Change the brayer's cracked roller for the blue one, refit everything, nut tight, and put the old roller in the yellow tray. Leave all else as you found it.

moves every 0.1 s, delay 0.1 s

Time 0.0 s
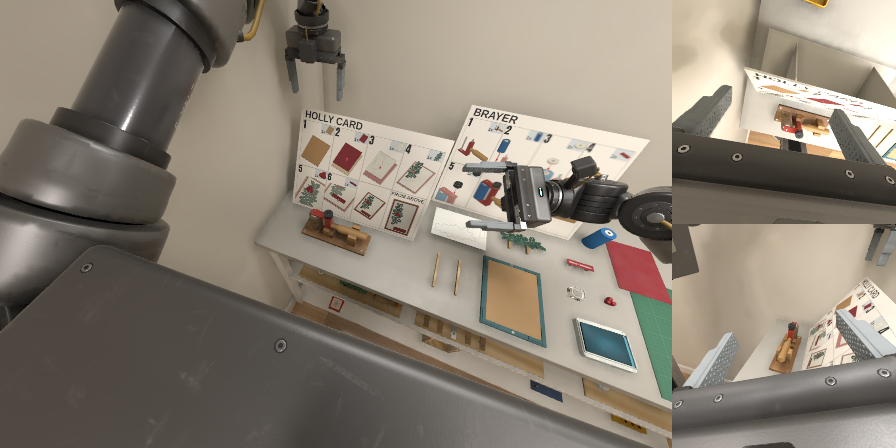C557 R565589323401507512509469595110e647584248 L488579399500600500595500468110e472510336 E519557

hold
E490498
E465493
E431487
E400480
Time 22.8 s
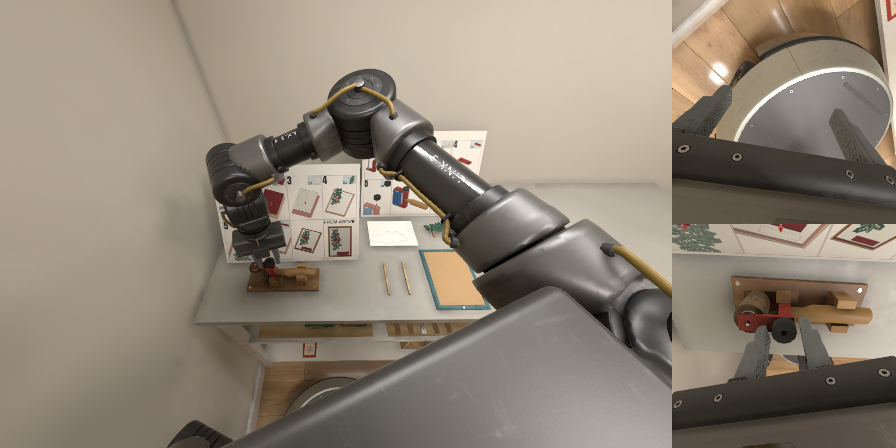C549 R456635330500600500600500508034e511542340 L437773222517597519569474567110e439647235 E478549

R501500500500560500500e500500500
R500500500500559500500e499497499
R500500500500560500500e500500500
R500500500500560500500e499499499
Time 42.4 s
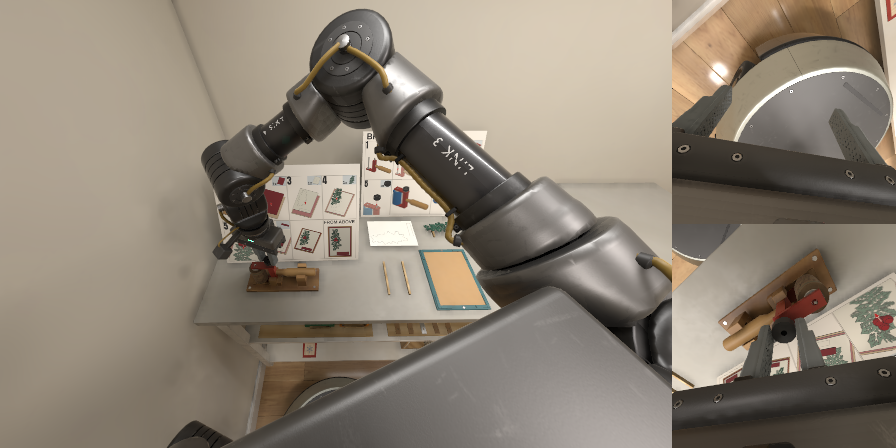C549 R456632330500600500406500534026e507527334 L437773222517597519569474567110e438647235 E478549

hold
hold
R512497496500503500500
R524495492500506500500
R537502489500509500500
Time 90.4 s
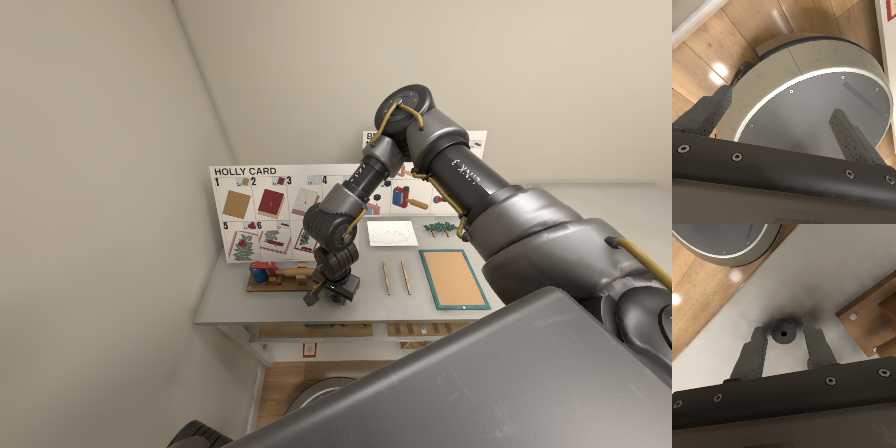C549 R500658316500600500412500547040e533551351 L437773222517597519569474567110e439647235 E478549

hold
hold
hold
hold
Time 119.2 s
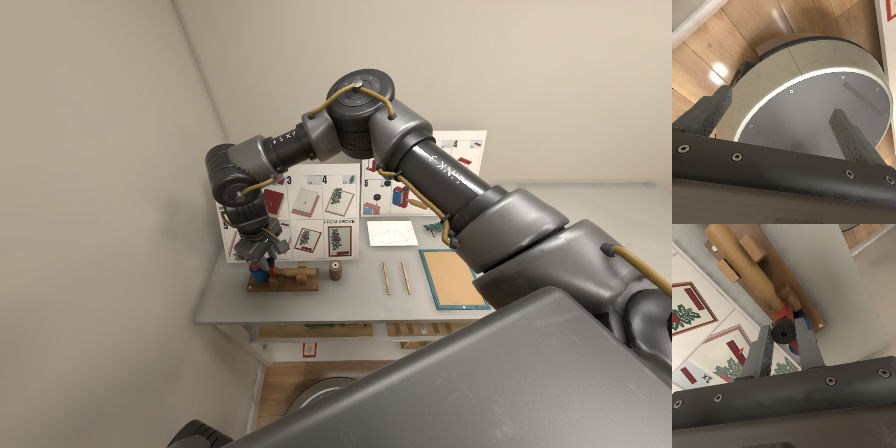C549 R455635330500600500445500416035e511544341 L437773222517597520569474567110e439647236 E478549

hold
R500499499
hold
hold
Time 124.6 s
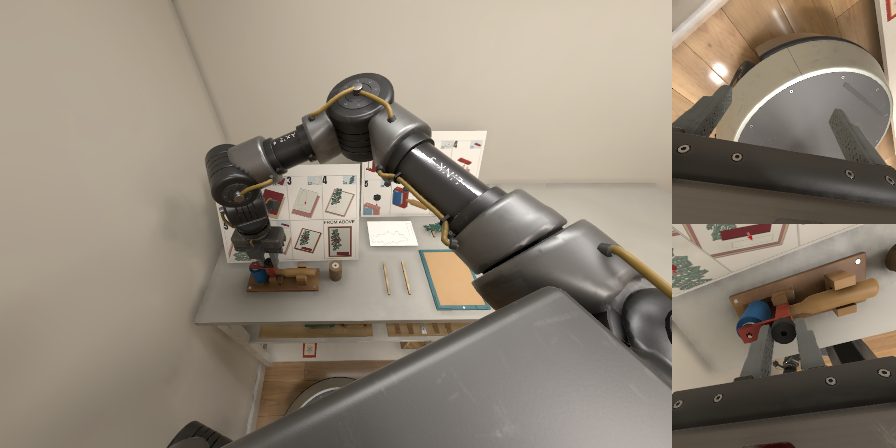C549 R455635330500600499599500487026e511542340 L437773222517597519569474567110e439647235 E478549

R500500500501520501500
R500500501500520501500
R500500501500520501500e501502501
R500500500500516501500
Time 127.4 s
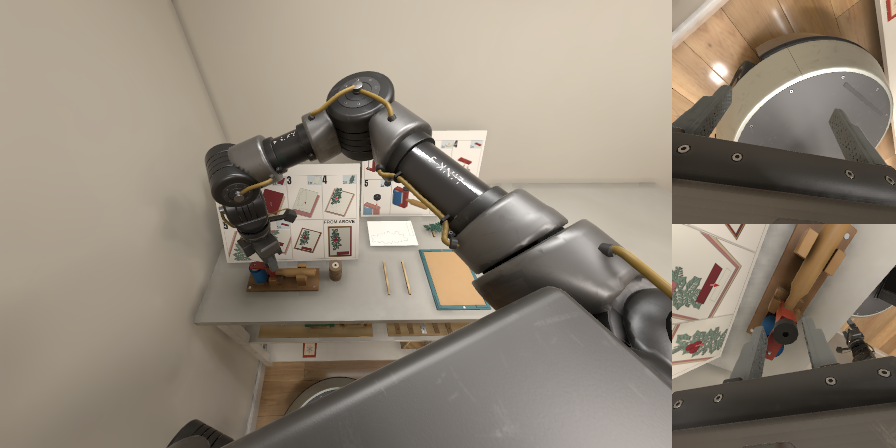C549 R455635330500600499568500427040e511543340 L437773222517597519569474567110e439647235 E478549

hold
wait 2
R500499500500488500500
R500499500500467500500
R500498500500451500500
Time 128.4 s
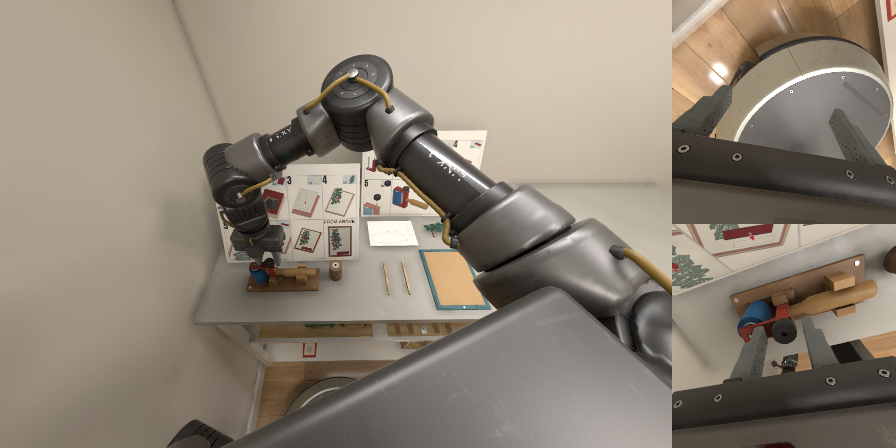C549 R455635330501600500599499515040e509536338 L437773222517597519569474567110e439647235 E478549

R500498500500443501500
R501498500500444500500
R500498500500444500500
R500498500500445500500
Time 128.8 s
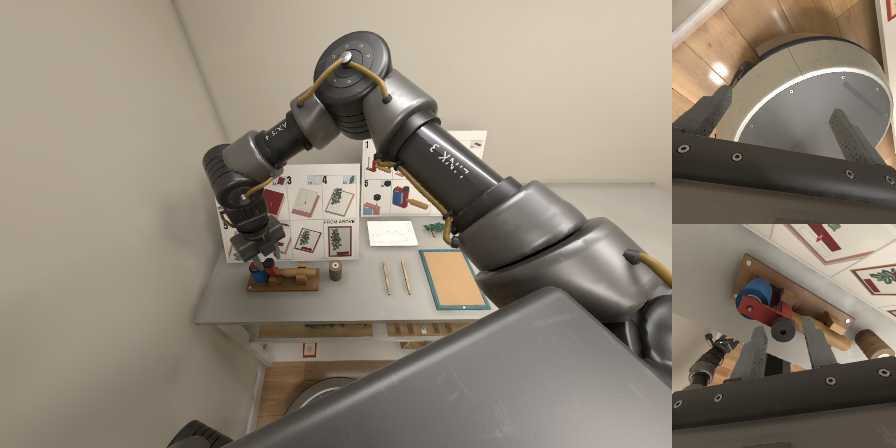C549 R455634330500600500559500581040e507530335 L437773222517597519569474567110e438647235 E478549

R500498500500444500500e498490495
R500498500500456500500
R500499500500476500500
hold
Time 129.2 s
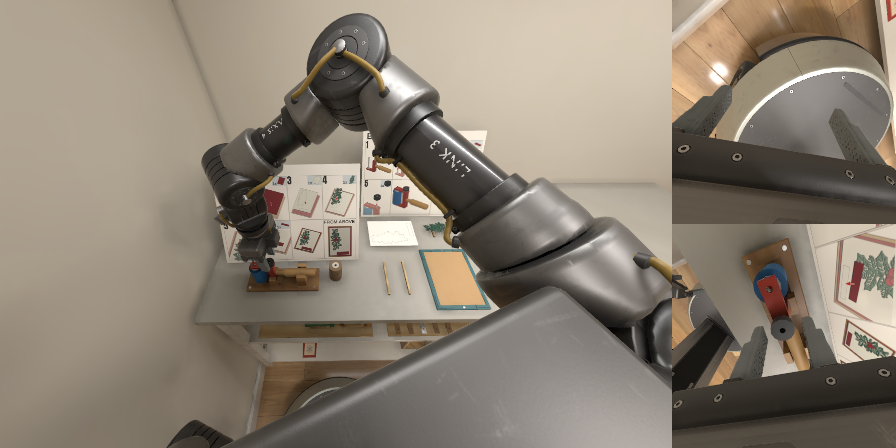C549 R455633330501600500503500600040e506527333 L437773222517597519569474567110e439647235 E478549

hold
hold
R512498501500500505500
R526497502500499510500
R540500504500499514500
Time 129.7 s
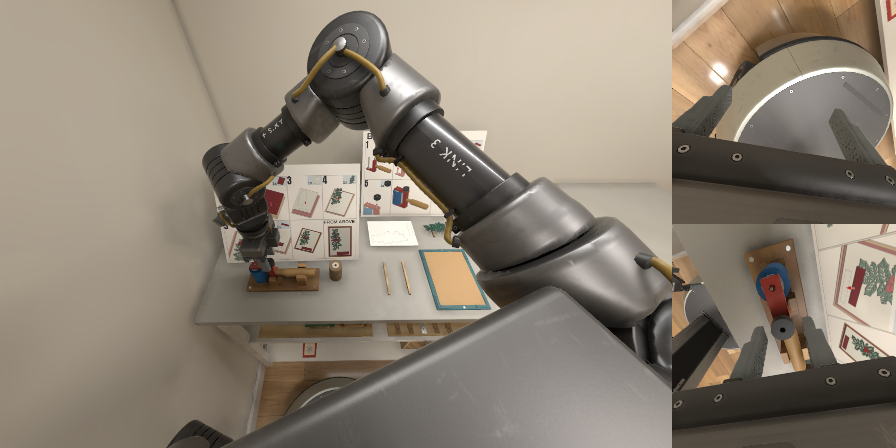C549 R459633331497600500502500600040e515526338 L438773222517597520569474567110e439647236 E478549

R547506503500499517500
R550510502500499518500e583520534
R549510502500498518516e592532530
R549510503500498518500e596535520
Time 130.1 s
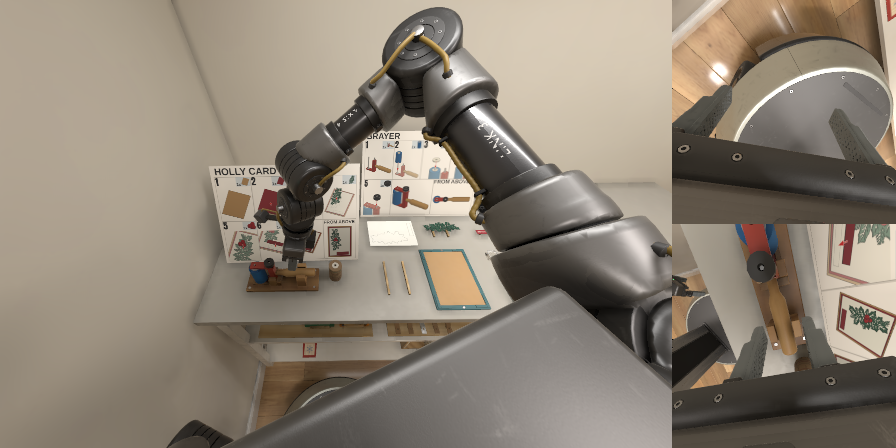C549 R476635331474596500500500600040e546533350 L437773222517597519569474567110e438647235 E478549

R549510503500498518500e602542508
R548509503499498517500e606548496 Le500500501
R543507503500499516500e595542485
R527504502500499510500e561524485
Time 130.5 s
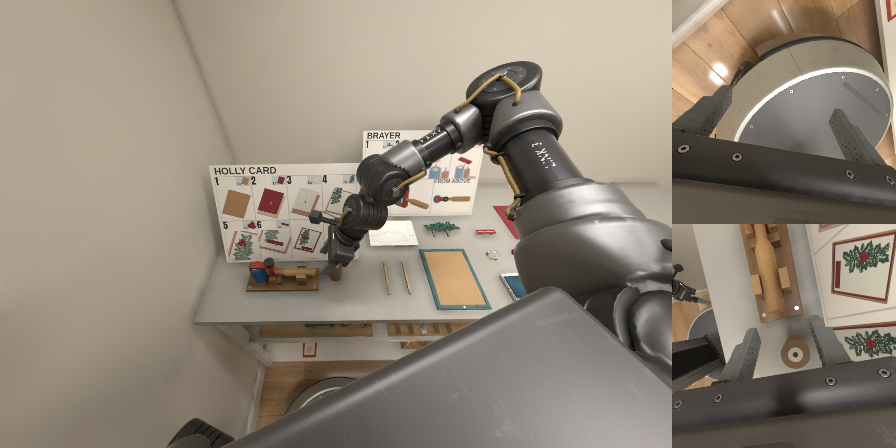C549 R495639333451587499497500600056e586549350 L437773222517597519569474567110e438647235 E478549

R510502500500500504500e522509493
R499500500e503502499
hold
hold
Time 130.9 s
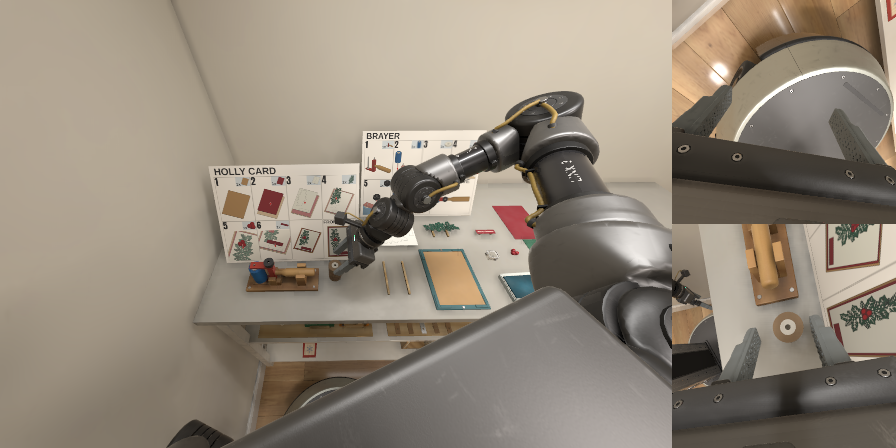C549 R501640333446584499497499600056e592552348 L438773222517597519569474567110e439647235 E478549

R499509500
R496519501
R494524502
R494523503
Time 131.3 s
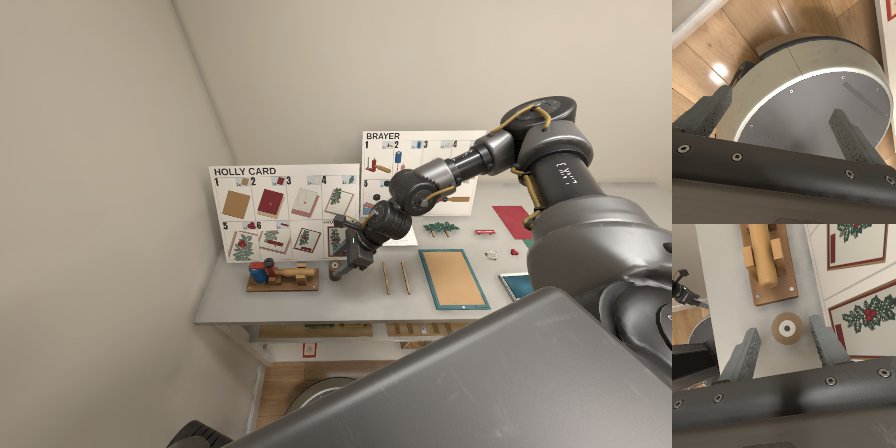C549 R499645334446584499497499600056e590557349 L437773222517597519569474567110e438647235 E478549

R497518501
R499513499
R499506500
hold
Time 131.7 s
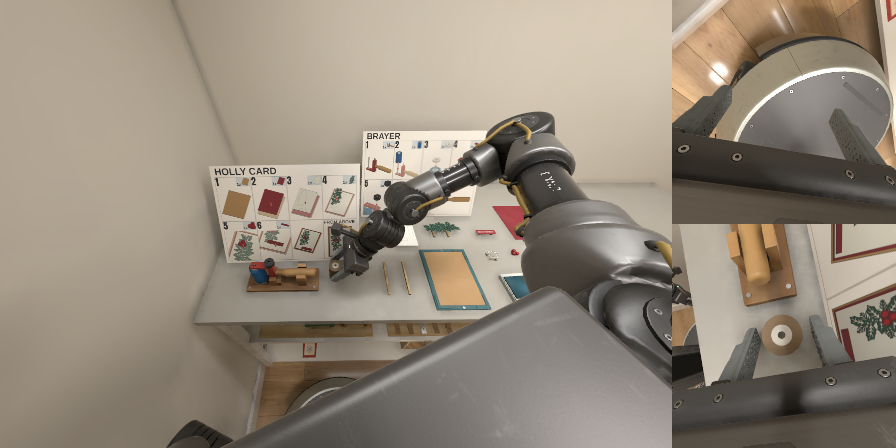C549 R498651334446584499497499600056e588561349 L437773222517597519569474567110e438647235 E478549

hold
R500500500500500500476
hold
hold
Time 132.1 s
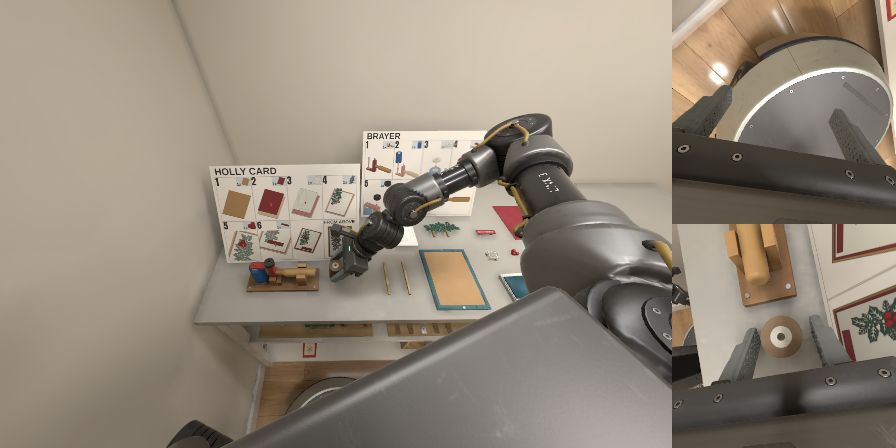C549 R498651334446584499497499600056e588561349 L437773222517597519569474567110e438647235 E478549

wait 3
R500500500500500500493
hold
hold
R500483500
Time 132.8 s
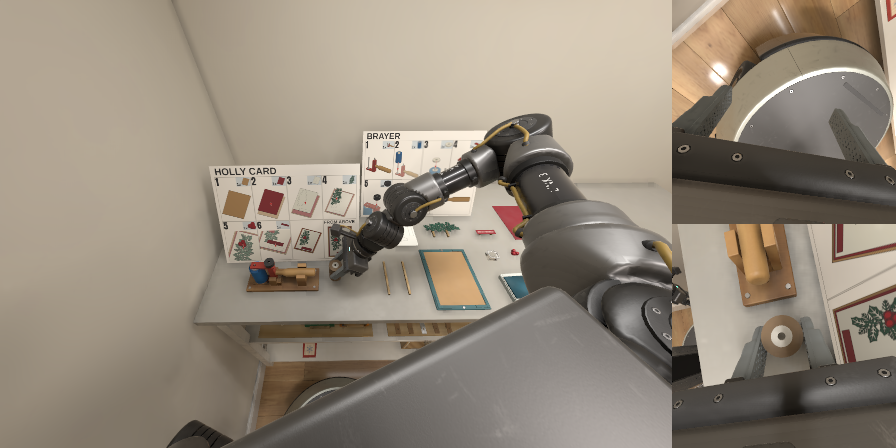C549 R498651334445584499497500600038e588561349 L437773222517597519569474567110e438647235 E478549

R498466500500500500504e500472500
R494452502e496460501
R489450504 Le500500500
R482450508
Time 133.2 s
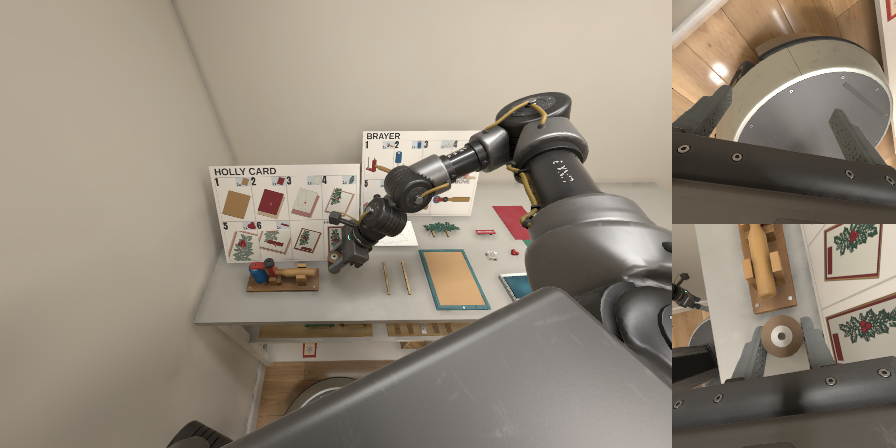C549 R496636335445584499497499600038e588548350 L437774222517597520569474567110e438647235 E478549

R476455510
R469459514
R464465516
R460470518
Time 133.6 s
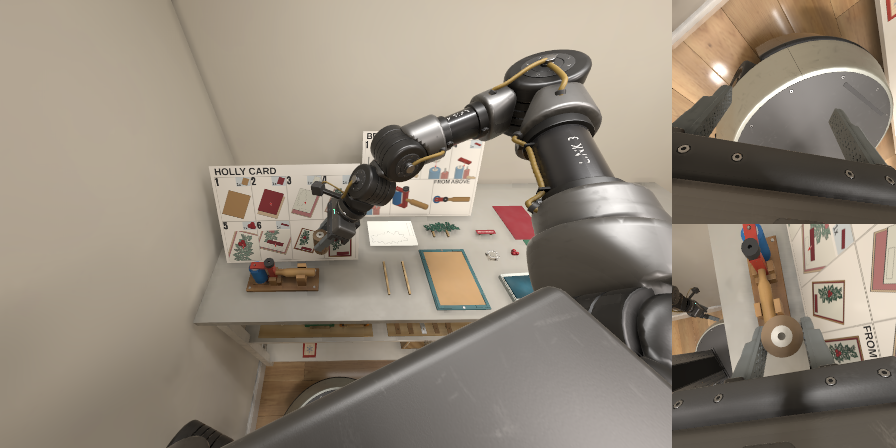C549 R484618340446584499497500600038e579535350 L437773222517597519569474567110e438647235 E478549

R458474519e462480501
R456477519e461482500
R455477519
R456478519
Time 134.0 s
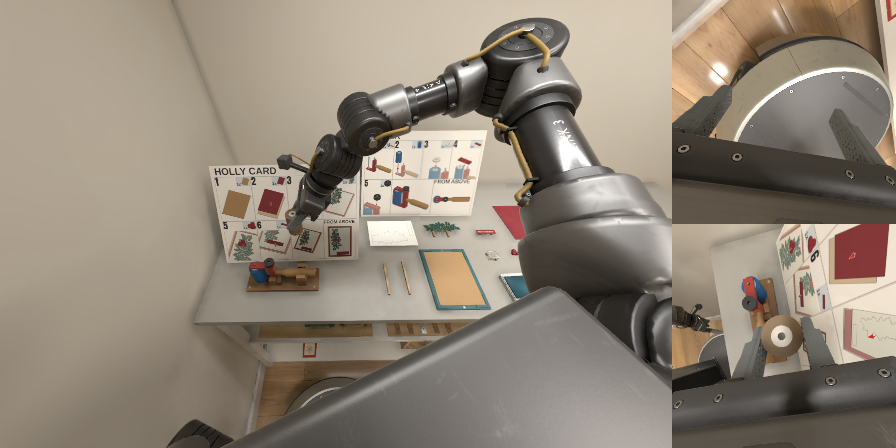C549 R467609348446584498497500600038e563528350 L437773222517597519569474567110e438647236 E478549

R457478519
R460479518
R464481516
R477488510
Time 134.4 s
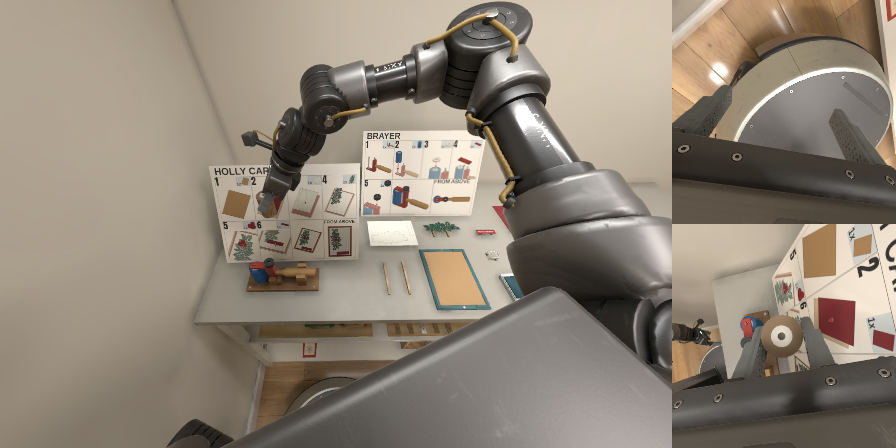C549 R450600355446584499497500600038e548525348 L437773222517597519569474567110e439647236 E478549

hold
hold
hold
hold
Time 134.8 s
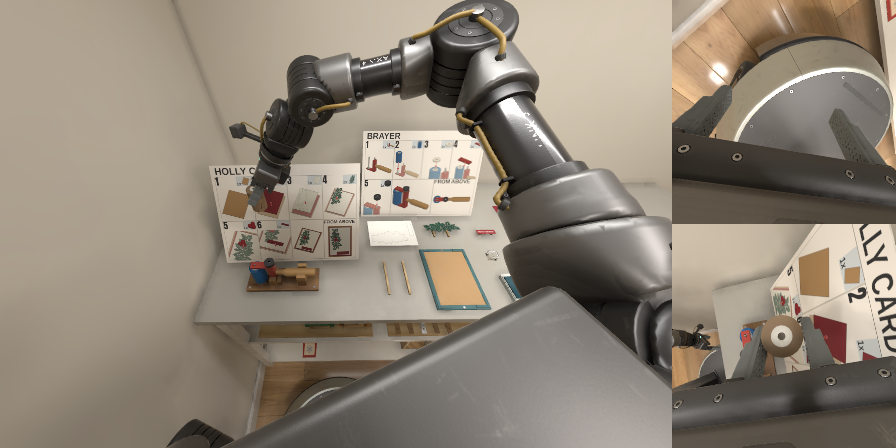C549 R448599356445584499497499600038e546525348 L437773222517597519569474567110e438647236 E478549

R499499500
R499496500e499494499 L500496500e500496499
R500489500e499487499 L500489500e500489499
R501481500e500481500 L500482500e500481499
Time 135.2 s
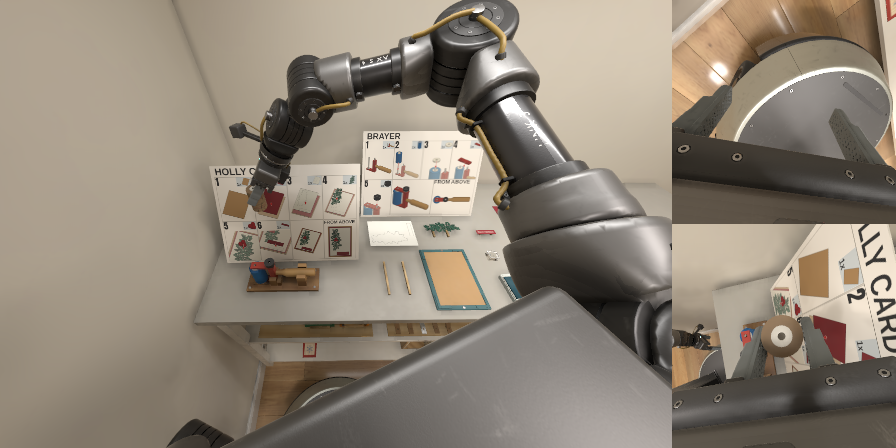C549 R448599356446584499497500600038e546524348 L438773222517597519569474567110e439647236 E478549

R501476499e501477500 L500476500e501478503
R500472500e501475499 L500472500e503475507
R500473500e500475499 L500473500e503476507
R500477500e500478500 L500478499e500478501
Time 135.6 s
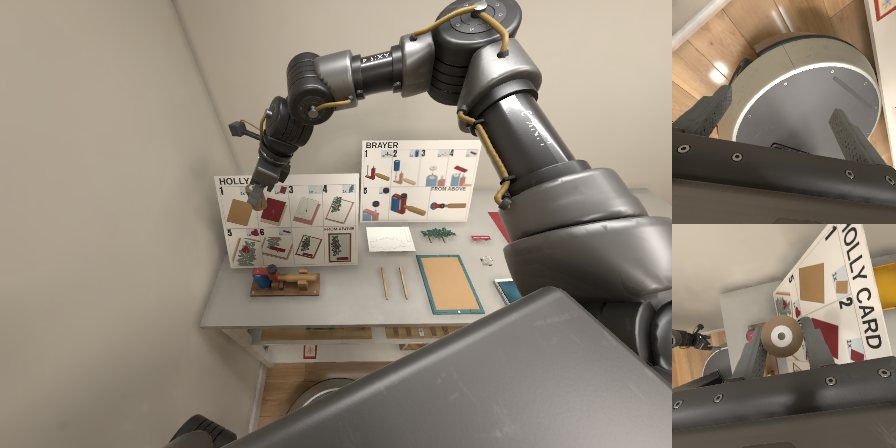C549 R448598356446584499497500600038e546523348 L437771222517597519569474567110e440647238 E478549

R500479500e500479500 L500480500e499479498
R500478500e500478500 L500478500e500478500
R500477500e500478500 L500477500e500478500
R500478499e500478500 L500478500e500478499
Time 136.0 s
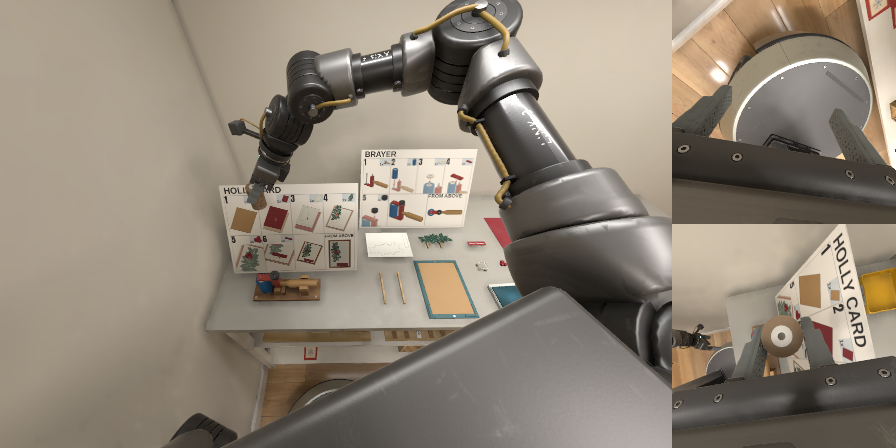C549 R448598356446584499497500600038e546523348 L437771222517597519569474567110e440647238 E478549

R500478500e500478500 L500478500e500478498
R500478500e500477500 L500478500e500478499
R500480500e500479501 L500481500e498479496
R500486499e500484501 L500487499e496483490
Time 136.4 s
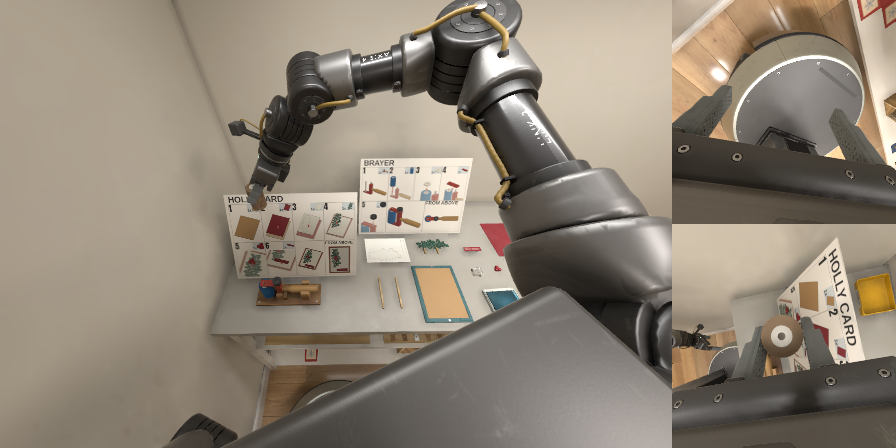C549 R448598356446584499497499600038e546523348 L437772222517597519569474567110e439647237 E478549

Le497491492
hold
hold
L500499501
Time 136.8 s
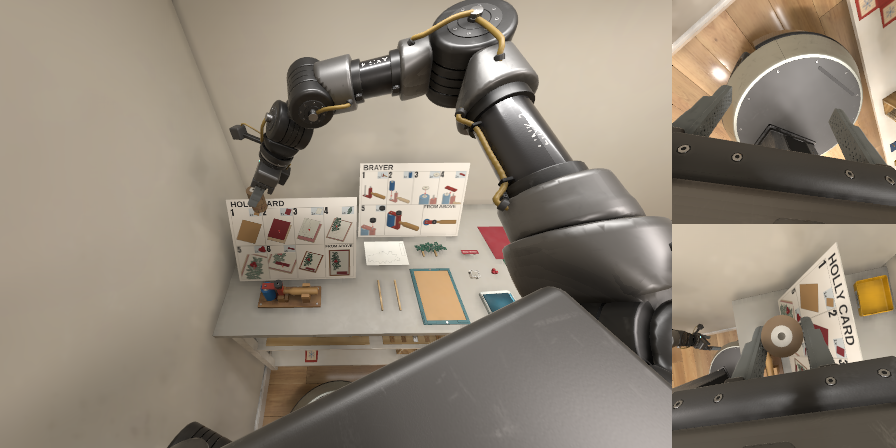C549 R448600356446584499497499600038e546524348 L437773222517597519569474567110e439647235 E478549

hold
R501499500
R501499500
R502499501 B500500501
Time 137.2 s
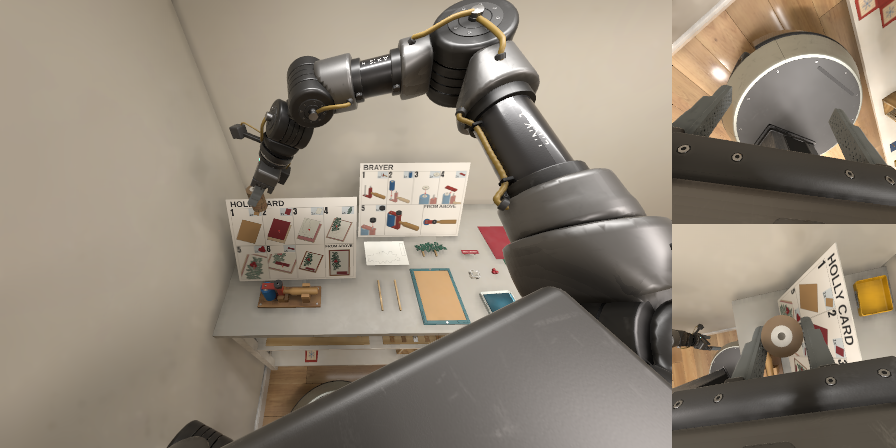C549 R448599356446584499497499600038e546524348 L437773222517597519569474567110e439647235 E478549

B500500502
L500499499 B500500504
R501500500 L500499498500499500500 B500500505
R502499500 L500500498 B500500506
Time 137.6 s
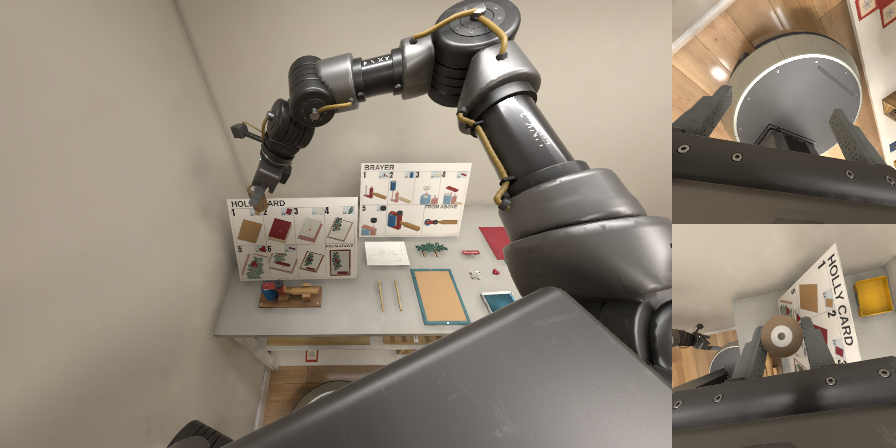C549 R449599356446584499497500600038e547524348 L437773222517597519569474568110e439647235 E478549

R504499501500501500500 B500500507
R506499502 L500500498 B500500509
R507500502500502500500 L500500498500499500500 B500500509
R508500503 B500500510
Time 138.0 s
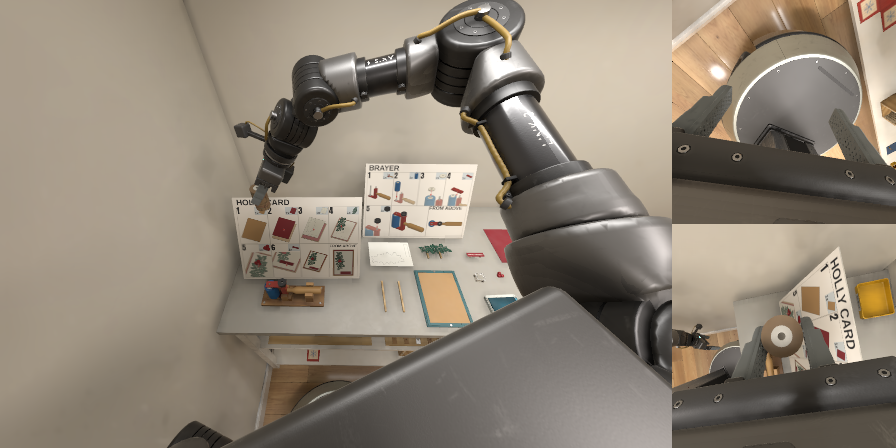C549 R451599357446584500499500600038e549524348 L437773221517597520568474568110e438647235 E478549

R509499503500502500500 L500500499 B500500511
R510499504500502500500 B500500513
R511500504500502500500 L500499498 B500500514
R512500504500502500500 L500499498500499500500 B500500515
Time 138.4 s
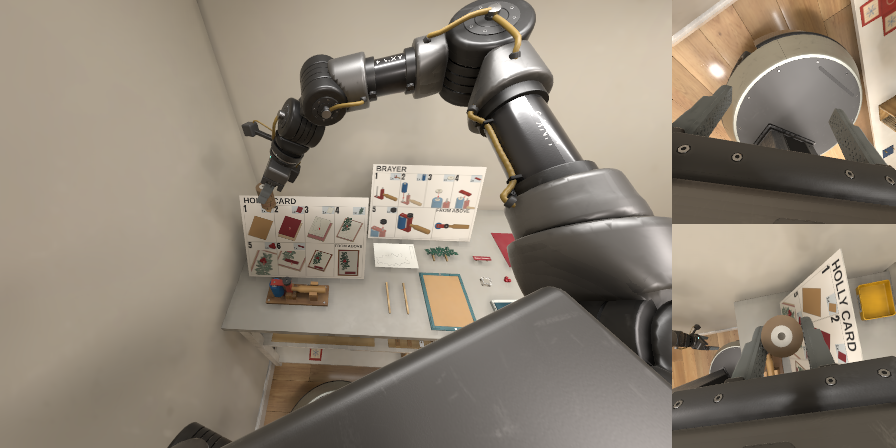C549 R455599359445584501502500600038e552524349 L437773221517597520568474569110e438647234 E478549

R514500504500503500500 B500500515
R515499505500503500500 B500500516
R516499505500503500500 L500500499 B500500517
R516499505500503500500 B500500518
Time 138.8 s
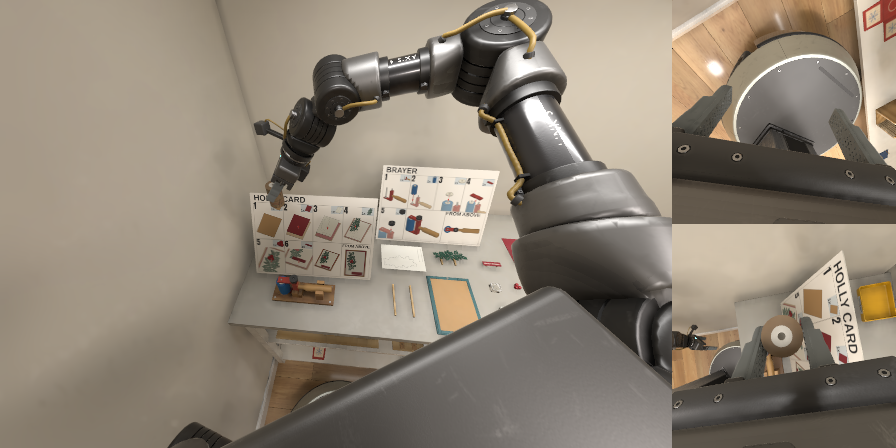C549 R460599360445584503505500600038e558524349 L437773220517597520567474569110e438647234 E478549

R517500505500504500500 L500500498 B500500519
R518500505500504500500 L500500498500499500500 B500500520
R519499505500504500500 B500500520
R521499505500504500500 B500500521
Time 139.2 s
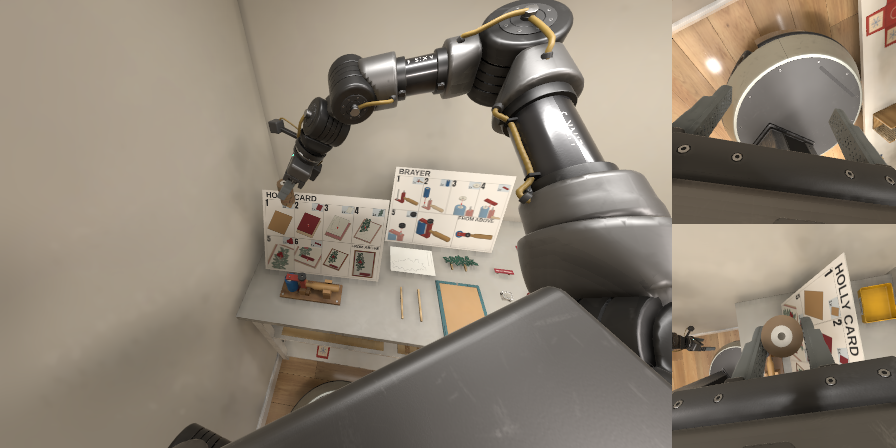C549 R468599363446584506511500599038e565525349 L437773220517597520567474570110e439648234 E478549

R521499505500504500500e518496497 L500500499 B500500522
R522500504500504499500 B500500523
R522500504500504499500 B500500523
R523500504500505500500 L500500499 B500500523
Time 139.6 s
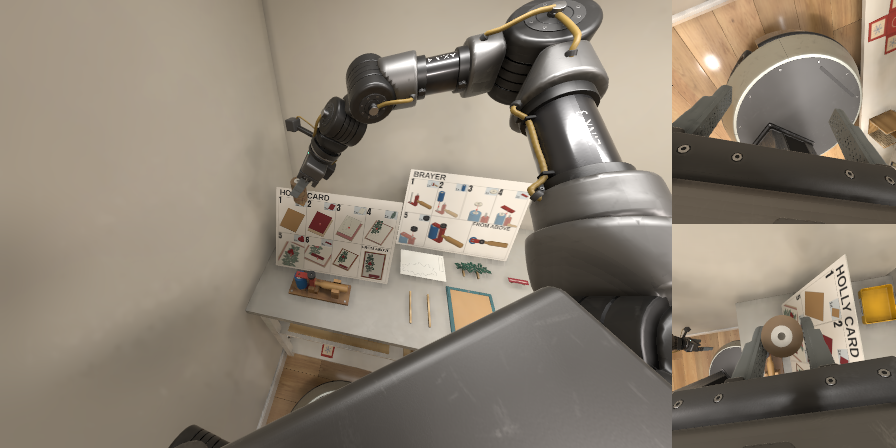C549 R476600365447584510517499599038e573524348 L437773220517597520567474570110e438648234 E478549

R524499504500505500500 B500500524
R525500504500505500500 L500500499500499500500 B500500524
R526500503500505500500 L500500499 B500500525
R526500503500505500500 B500500525
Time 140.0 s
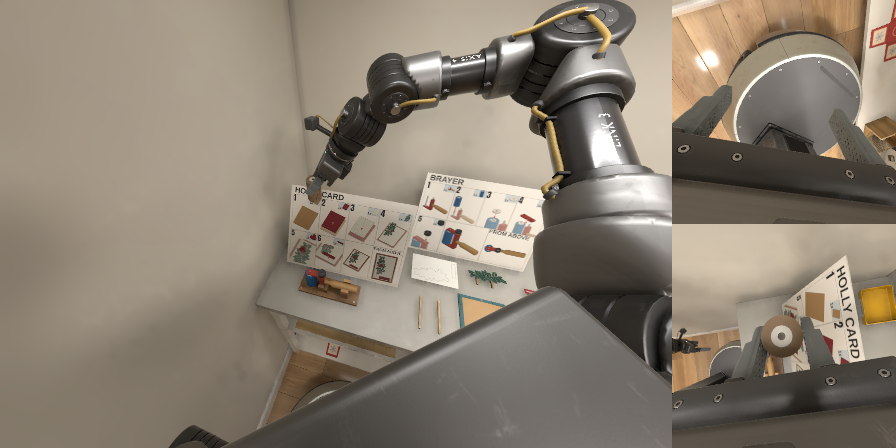C549 R486599366447584514524499597038e582525346 L437773219516597520566474570110e438648233 E478549

R526499502500505500500 B500500526
R526500502500505500500 B500500526
R527500502500505500500 B500500526
R528500502500505500500e523500490 B500500526
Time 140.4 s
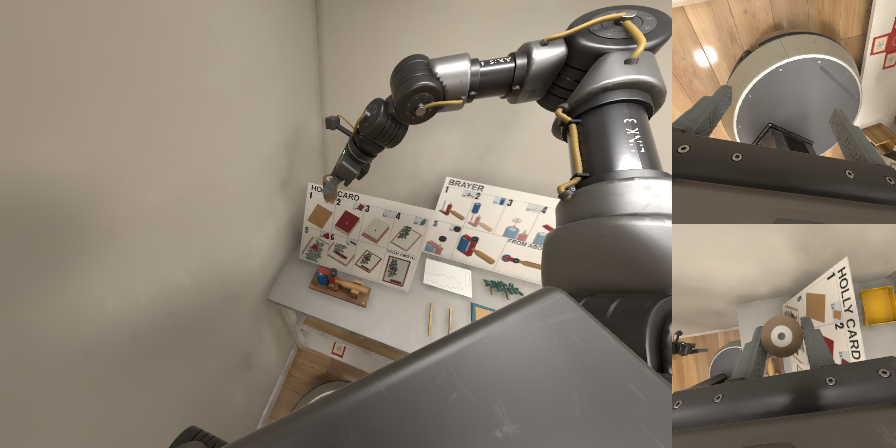C549 R497599367448584517531499595038e592526343 L437773219516597520566474570110e438648233 E478549

R528500500500505500500 B500500526
R528499499500505500500 B500500526
R527499499499506499500 B500500526
R528500499500506499500 B500500526
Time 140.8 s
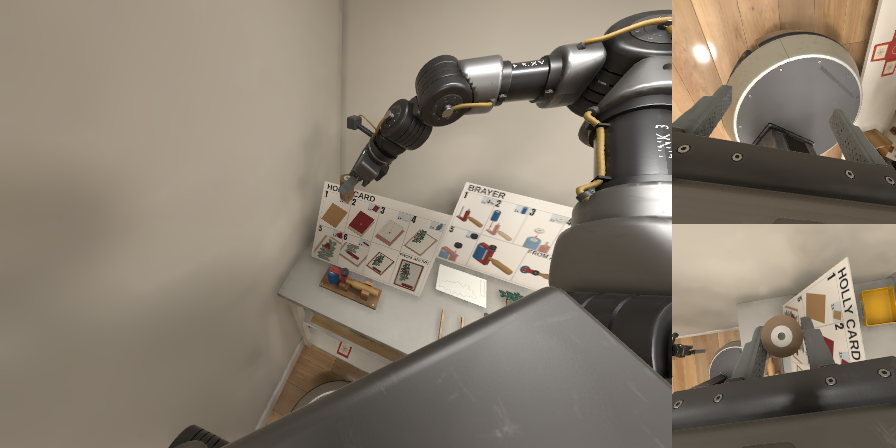C549 R508599367450584521538500593038e602526339 L437773219516597520566474570110e438648234 E478549

R527500499500505500500 L500500499 B500500526
R528500498500505500500 B500500526
R528499498500505500500 B500500526
R527500497500505500500 B500500525
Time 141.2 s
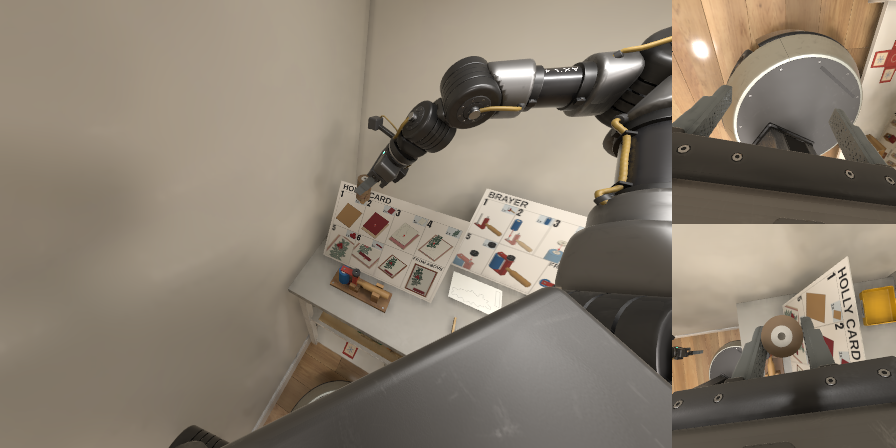C549 R520599367451584525544499590038e612529333 L437773219516597520566474570110e438648233 E478549

R527500496500505500500 L500500501 B500500525
R527500495500506500500e521505484 B500500525
R527499496500506500500e521504483 B500500525
R526500495500505500500 B500500524
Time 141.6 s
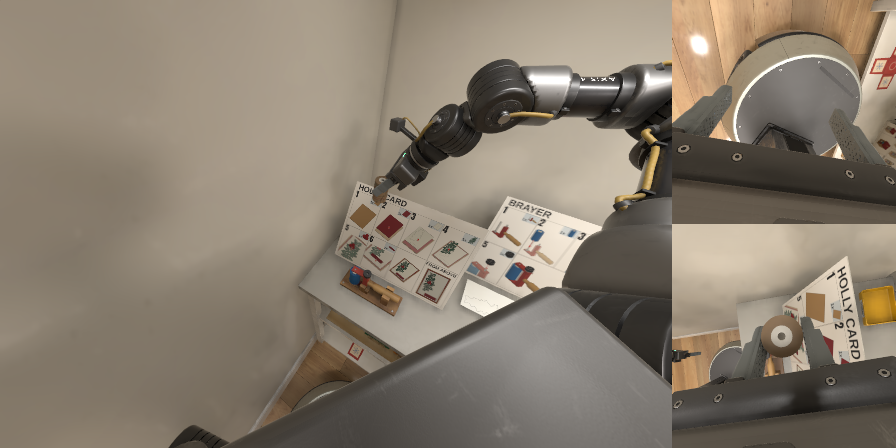C549 R531599365453584529551499586038e621532327 L437773219516597520566474570110e438648233 E478549

R525500495500505499500 B500500523
R525500494500505499500 L500500500 B500500522
R524500494500505500500 L500500501 B500500521
R523500494499504500500 L500500501500501500500 B500500521
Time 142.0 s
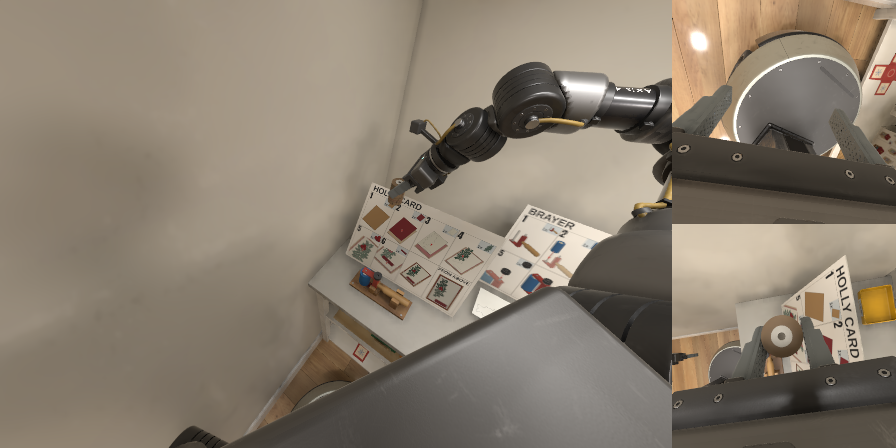C549 R541599363456584532557499582038e629536320 L437773219516597520566474570110e438648233 E478549

R523499494499504500500 B500500521
R521500494500504500500 L500500500 B500500520
R521500493500505500500 L500500501 B500500519
R520500493500504500500 B500500518
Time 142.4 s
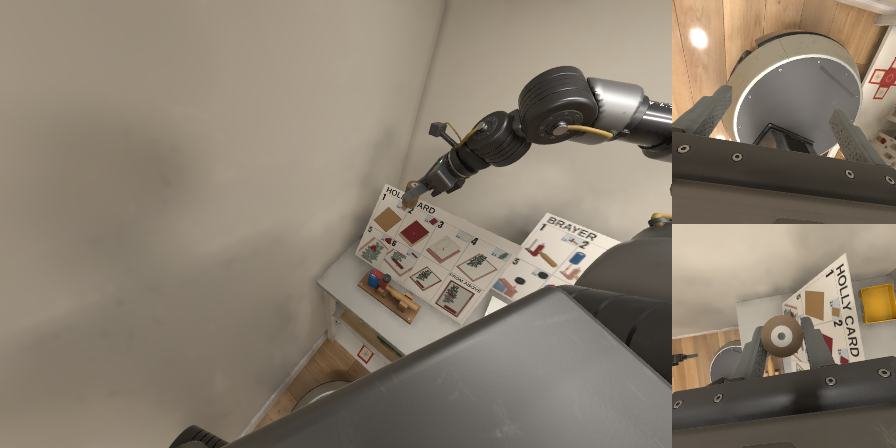C549 R550599361457584534562500578038e636542313 L437773220517597520567474570110e438648233 E478549

R519500493500504500500 B500500517
R518500493500504500500 L500500501 B500500517
R518499494500504499500 L500500501500501500500 B500500516
R516500494500503499500 L500500501 B500500515
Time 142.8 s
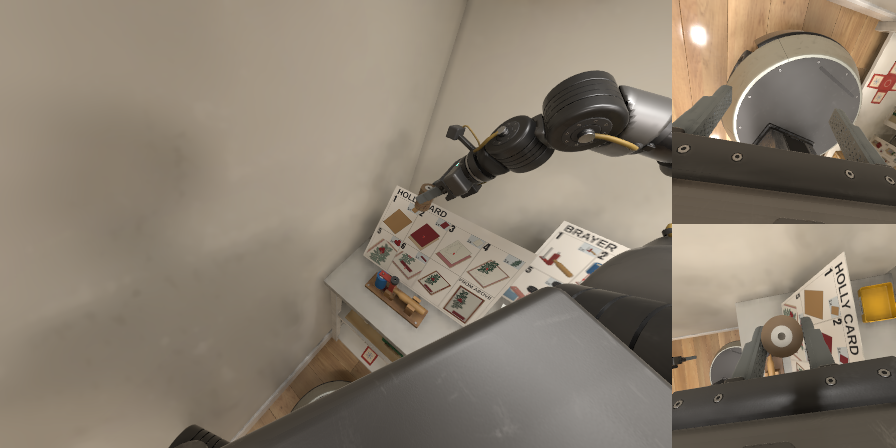C549 R557599358459584536566500575038e640547307 L437773220517597520567474570110e438648234 E478549

R515500494500503500500 L500500501 B500500513
R515500493500503500500 B500500513
R514500493500503500500 L500500502 B500500512
R513500494500503500500 L500500501500501500500 B500500511
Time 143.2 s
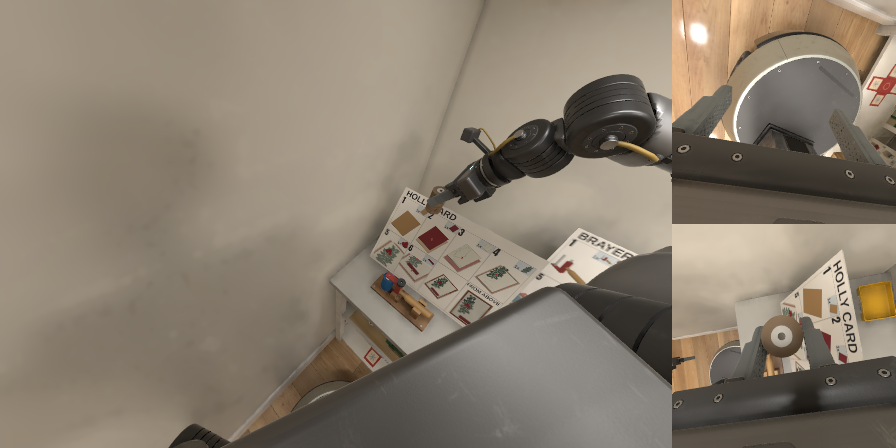C549 R563600355461584538569499572038e643552302 L437773220517597520567474569110e438648234 E478549

R511499495500503500500 L500500502 B500500509
R510499496 B500500508
R510500496500502500500 L500500501 B500500507
R508500496500502500500 L500500501 B500500506
